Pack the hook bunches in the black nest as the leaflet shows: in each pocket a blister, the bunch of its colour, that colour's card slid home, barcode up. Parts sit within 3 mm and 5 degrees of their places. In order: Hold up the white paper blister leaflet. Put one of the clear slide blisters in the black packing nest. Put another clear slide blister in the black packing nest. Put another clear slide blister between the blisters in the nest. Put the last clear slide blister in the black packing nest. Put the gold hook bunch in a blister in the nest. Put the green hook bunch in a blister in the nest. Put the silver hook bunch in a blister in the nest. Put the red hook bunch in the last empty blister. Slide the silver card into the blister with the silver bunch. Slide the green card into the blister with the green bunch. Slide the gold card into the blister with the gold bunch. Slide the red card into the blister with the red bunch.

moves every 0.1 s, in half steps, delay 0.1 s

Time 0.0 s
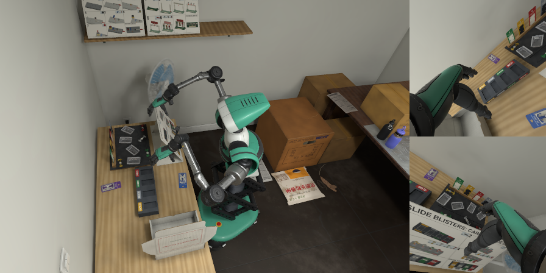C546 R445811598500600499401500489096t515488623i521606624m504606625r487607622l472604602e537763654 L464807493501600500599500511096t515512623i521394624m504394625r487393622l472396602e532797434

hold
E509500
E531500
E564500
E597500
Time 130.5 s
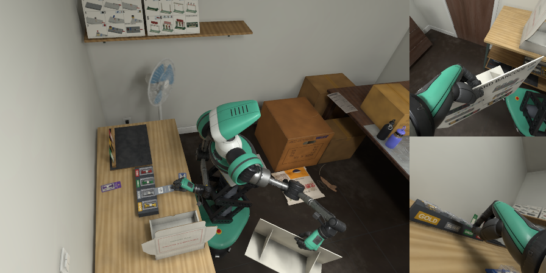C546 R476873494413547512454412513000t515538625i517547624m506544568r490541560l479540555e524879571 L644834399472583548553472580000t516461624i522449626m504448625r488451622l473452609e652825466

R488510499
R486506497
R490502498
hold
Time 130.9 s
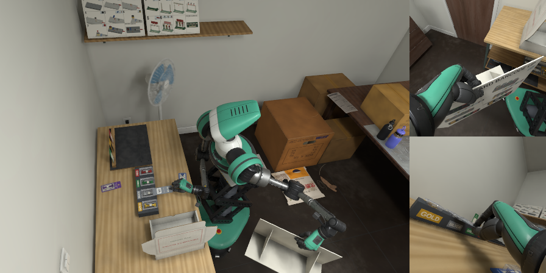C546 R473876493413547512454412513000t515537625i517548624m506544568r490541560l479540555e524878570 L644834399472583548553472580000t516461624i522449626m504448625r488451622l473452609e652825466

hold
hold
Rt501504499i500500501
Rt500501500
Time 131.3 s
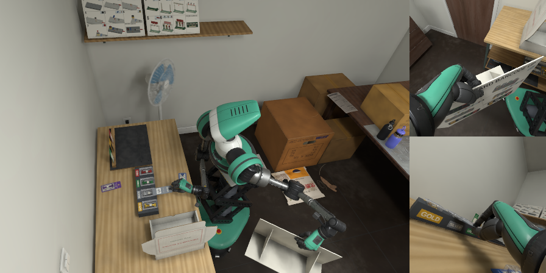C546 R473876493413547512454412513000t515537625i517548625m506544568r490541560l479540555e524878570 L644834399472583548553472580000t516461624i522449626m504448625r488451622l473452609e652825466

Rt500499500
Rt500498500i500500501
Rt500498500i499501501
Rt500497500i499502501
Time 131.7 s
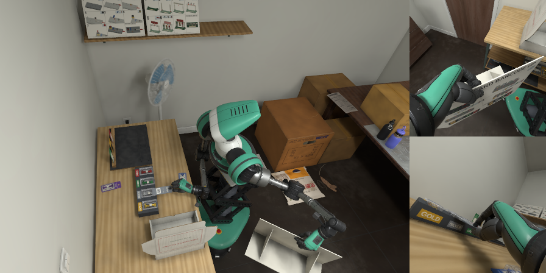C546 R473876493413548512454412513000t515535625i517551625m506544568r490541560l479540555e524878570 L644834399472583548553472580000t516461624i522449626m504448625r488451622l473452609e652825466

Rt500493500i498512501m500500502r500500502l500500502
Rt500494499i498512500m500500504
Rt500497499i499510500m500500504
Rt500501500m500500503r500500502l500500502
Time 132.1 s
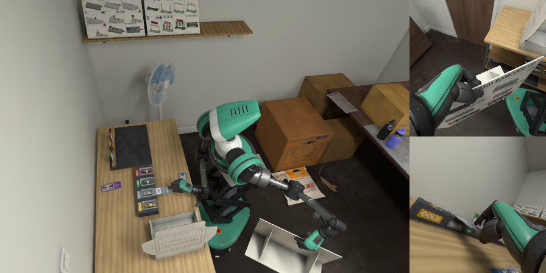C546 R473876493413548512454412513007t515529625i515559627m506544571r490541562l479540556e524878570 L644834399472583548553472580000t516461624i522449626m504448625r488451622l473452609e652825466

Ri500502499
Rt500502500m500499501r500500502
R506500504r500500502l500499501
R518500511m500500501
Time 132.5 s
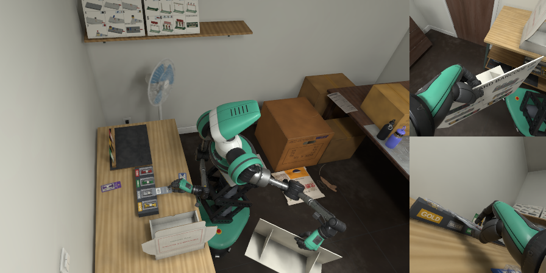C546 R473876493413548512454412513007t515531625i516562625m506544574r490541564l478540558e524878570 L644834399472583548553472580000t516461624i522449626m504448625r488451622l473452609e652825466

R525500513r500499501
R526496509r500499501l501500501
R518496505
R508496502
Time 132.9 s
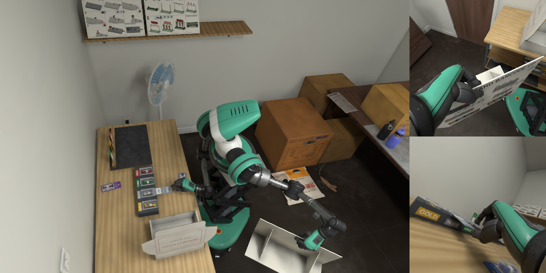C546 R478875495413548512454412513007t515531625i516562625m506544574r490540566l478539559e526879572 L644834399472583548553472580000t516461624i522449626m504448625r488451622l473452609e652825466

R496496500 Lm500503499
R484496497
R470498493
R458498490
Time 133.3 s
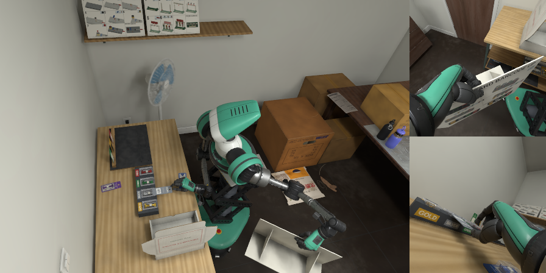C546 R477875495413548512454412513007t515531625i516562625m506544575r490540566l479539560e526879572 L644834399472583548553472580000t516461624i522449626m504448625r488451622l473452609e652825466

R450498490
R445496487
R448498490
R460498492
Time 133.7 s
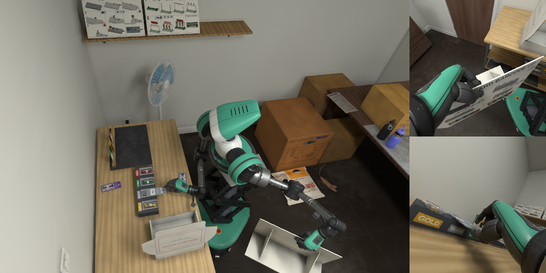C546 R467874493413548512454412513007t515531625i516562625m506544575r490540566l479539560e521878569 L644834399472583548553472580000t516461624i522449626m504449625r488451622l473452609e652825466

R472498495
R482498495
R488500497
hold
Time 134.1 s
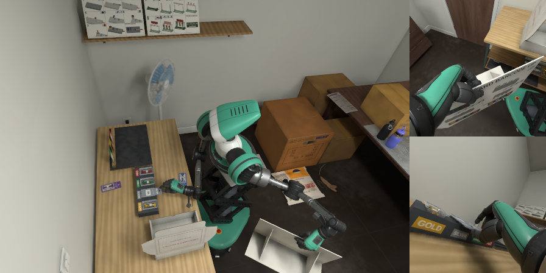C546 R460874491413548512454412513007t515531625i516562625m506544575r490540566l479539560e519877568 L644834399472583548553472580000t516461624i522449626m504449625r488451622l473452609e652825466

hold
hold
R518492509500500498500e500500510
R527484517500498496500
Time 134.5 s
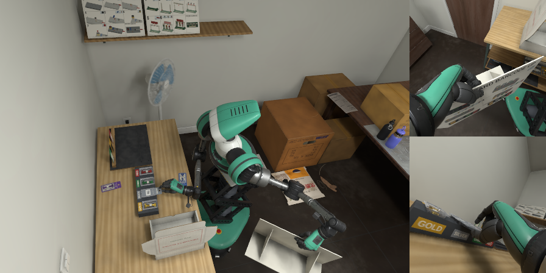C546 R460874491413548512454412513007t515531625i516562625m506544575r490540566l479539560e518877568 L644834399472583548553472580000t516461624i522449626m504449625r488451622l473452609e652825466

R487470525500496490500
R435456531501494482500
R398448533501492476500
R384446533501488472500t500497500i499503500e441486523
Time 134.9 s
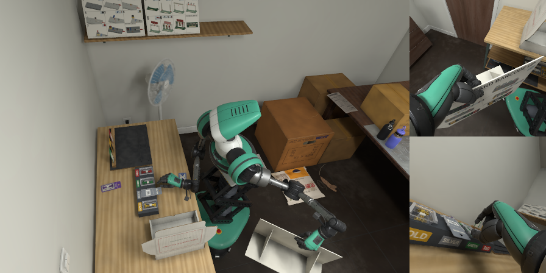C546 R456868496417554510447416511007t515531625i516562625m506544575r490540566l479539560e516877573 L644834399472583548553472580000t516461624i522449626m504449625r488451622l473452609e652825466

R380444531501486470500t500496500i499505500e431480517
R381442531501486470500e436476505
R380442535501488468500i500502500e438472495
R380446539502486466500
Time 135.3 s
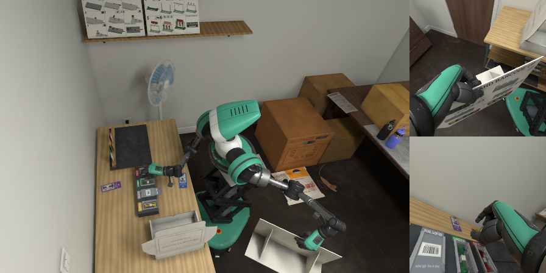C546 R428855503432573503427432503012t515528625i515566625m506544575r490540566l479539560e503873576 L644833399472583548553472580000t516461624i522449626m504449625r488451622l473452609e652825466

R382450545502486466500
R382454553502486466500
R383458561502486466500 Lm501503498
R387462569502486466500
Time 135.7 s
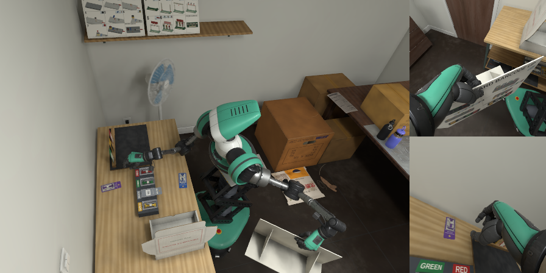C546 R406847511450587499413450495013t515527625i515566625m506544575r490540566l479539560e489865573 L644834399472583548553472580000t516461624i522449626m504449625r488451622l473452609e652825466

R394472581502486466500e429434513
R402480592501486468500e437432521
R409490600501488470500e447432524
R419498604501490472500
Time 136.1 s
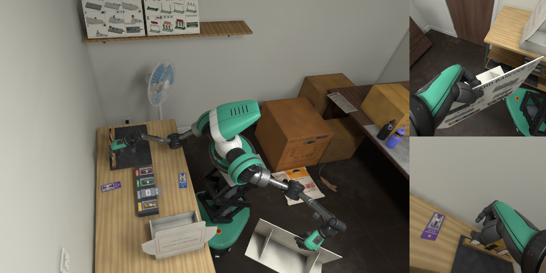C546 R381840530476597497404476483013t515527625i515566625m506544575r490540566l479539560e474851575 L644834399472583548553472580000t516461624i522449626m505449625r488451622l473452609e652825466

R432506597501492476500
R442512581499492480500
R459522558501494488500
R474528537500498494500
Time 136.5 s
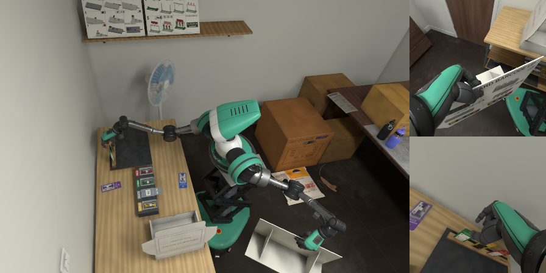C546 R369841547492600497403492477013t515527625i515566625m506544575r490540566l479539560e465837579 L644834399472583548553472580000t516461624i522449626m505449625r488451622l473452609e652825466

R487520517
R496506506
hold
hold
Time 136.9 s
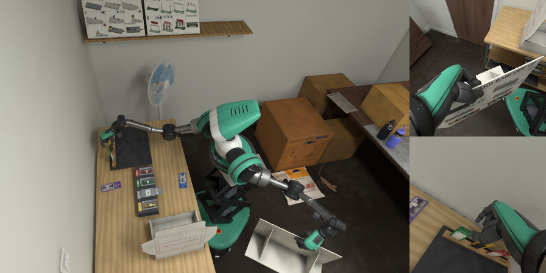C546 R366845552495600497403494476013t515527625i515566625m506544575r490540566l479539560e464835580 L644834399472583548553472580000t516461624i522449626m505449625r488451622l473452609e652825466

hold
R502520500500500498500
R504536498
R502542498 Li497521489m500502499
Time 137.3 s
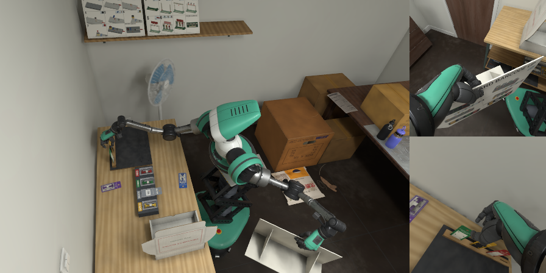C546 R366848552496600497403495476013t515527625i515566625m506544575r490540566l479539560e465836580 L644834399472583548553472580000t516461624i522449626m505449625r488451622l473452609e652825466

R500536500
R500530502
R502524502
R502518500
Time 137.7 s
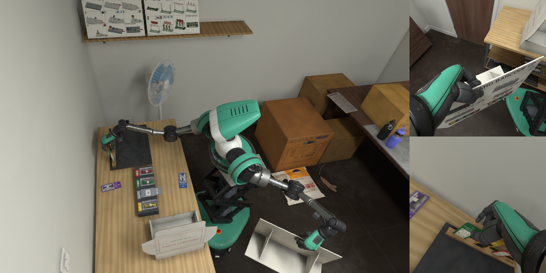C546 R366855552496600497403495476013t515527625i515566625m506544575r490540566l479539560e466840581 L644834399472583548553472580000t515461624i521449625m505448625r488451622l473452609e652825466

R500510500
hold
hold
Rt501504500i500498500
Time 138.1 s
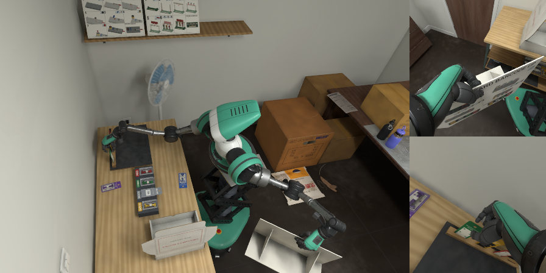C546 R366857551496600497403495476013t515527625i515566625m506544575r490540566l479539560e467841581 L644834399472583548553472580000t515461624i521449625m505448625r488451622l473452609e652825466

Rt500506500i500496500
Ri500496500
Rt500505500i500496500
Rt500505500i500496500 Li498520490
